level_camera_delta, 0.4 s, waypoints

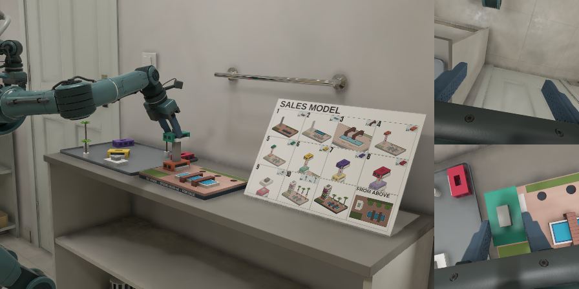R -135 272 1464, 35 87 36, 71 0 -71, 45. L -783 230 1812, 0 100 0, -74 0 68, 110. Base. Camera 1216, 0 21 98, 100 -2 0

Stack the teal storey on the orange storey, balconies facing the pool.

R500550500500500500491 L500500500 B500500500
